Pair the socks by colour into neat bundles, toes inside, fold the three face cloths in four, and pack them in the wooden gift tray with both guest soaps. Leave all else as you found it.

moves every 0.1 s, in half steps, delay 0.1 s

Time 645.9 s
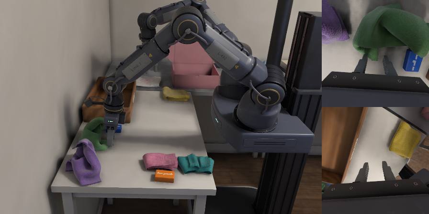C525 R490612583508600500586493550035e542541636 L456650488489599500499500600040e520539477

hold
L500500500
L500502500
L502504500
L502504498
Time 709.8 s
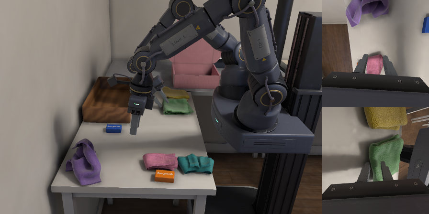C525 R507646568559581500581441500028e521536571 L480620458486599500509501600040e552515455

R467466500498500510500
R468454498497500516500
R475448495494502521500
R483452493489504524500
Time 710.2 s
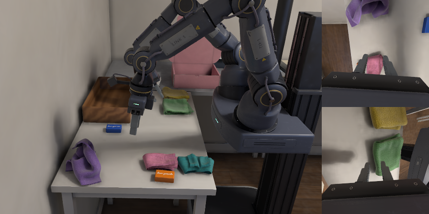C525 R500638568551586499586449501028e524533572 L480620458486599500509501600040e552515455

R485456491484504527500
R489458492482504527500
R492460490481506525503
R494460489479506524500
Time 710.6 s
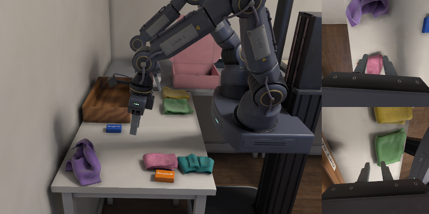C525 R497629566534593488594466502028e533522578 L480620458486599500509501600040e552515455

R496460489477506522500
R496458487475504522500
R496462487475504522500
R498462487474506519500
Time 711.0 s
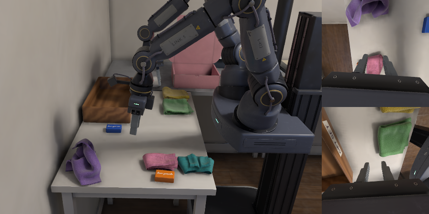C525 R496621563518594471598482503031e543516587 L480620458486599500509501600040e552515455

R500466488474506517500
R500470490477504514500
R502478492482502511500
R501486494487502505500
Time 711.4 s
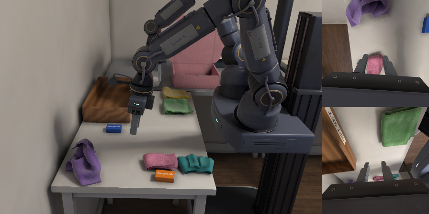C525 R495615561506589455600494502031e551512595 L480619458486599500509501600040e552515455

R501492496491502504500
R502496498
hold
hold
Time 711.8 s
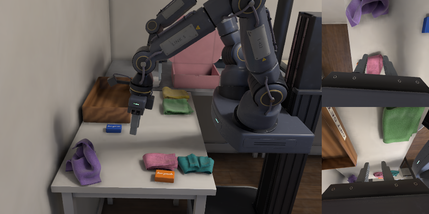C525 R495613560504587450600496501031e553512598 L480619458486599500509501600040e552515455

hold
L499500494
L495502487500504500500
L485504474498508500500
L477508463498510500497
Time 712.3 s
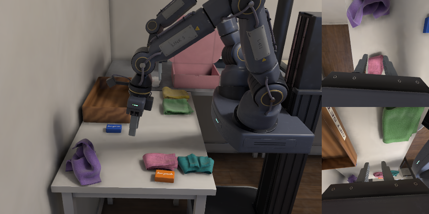C525 R495613560504587450600496501031e553512598 L479620456486599500511501599040e552516455

L469514453498512500500
L465520450498514498500
L461524449498516498500
L460528453498516498497
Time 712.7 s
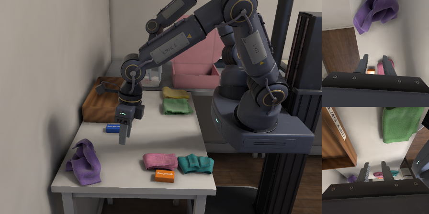C525 R495613560504587450600496501031e553512598 L472623447488599500520502598037e546520451

L459532461498516500500
L458534467498516498500
L455540471498516498500
L458542475501514496497
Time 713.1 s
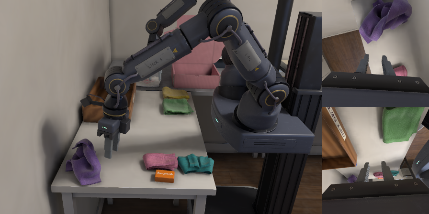C525 R495613560504587450600496501031e553512598 L463631439490599501531502595034e537529447

L463542482501512496500
L468538487501510496500
L479528494500506498500
L488516498502504500500
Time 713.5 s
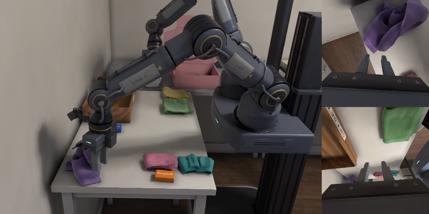C525 R495613560504587450600496501031e553512598 L456639435493600502539501592031e528541445

hold
L500500500
hold
hold
L500502502498500500500
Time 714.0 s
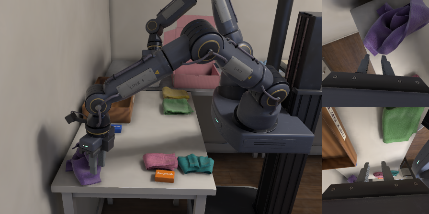C525 R495613560504587450600496501031e553512598 L454641435493600503540500591031e526544444

L500508502498500498500
L498518502497500495500
L498524500497500493500
L498530502497500493500
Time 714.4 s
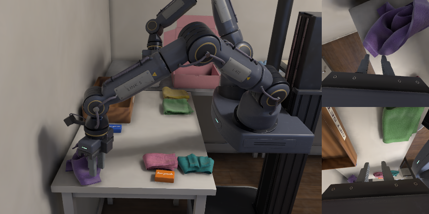C525 R495613560504587450600496501031e553512598 L454644435496600502541500591031e524545445

L496528499497500493500
L498520500497500495500
L500512502
hold
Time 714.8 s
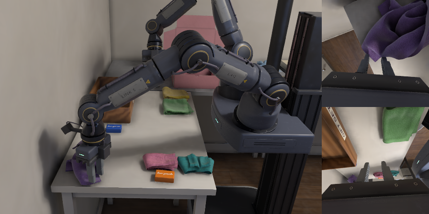C525 R495613560504587450600496501031e553512598 L453649435500600500541500591031e521551447

L502500500500500500500
hold
hold
hold
L502502502
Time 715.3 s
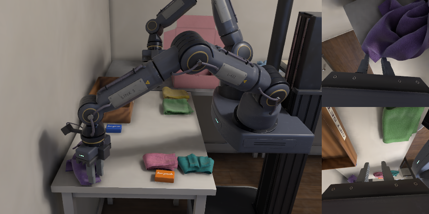C525 R495613560504587450600496501031e553512598 L453650435500600500540500591031e520552447

L502504502
L502506500
L502506500
L502506500
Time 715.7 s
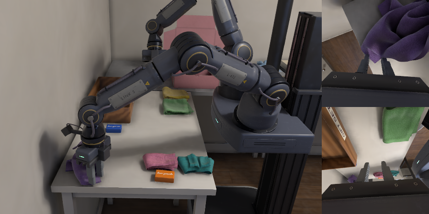C525 R495613560504587450600496501031e553512598 L453651435500600500540500591031e520552447

L502506500500500500494
L502506500
L502506500
hold
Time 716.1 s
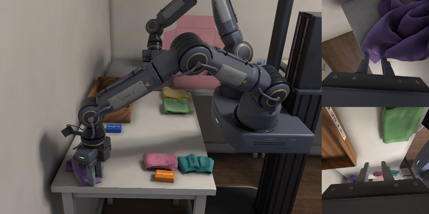C525 R496613560504587450600496501031e553512598 L453651435500600500541500591031e520553447

hold
hold
L504506501500500500495
hold
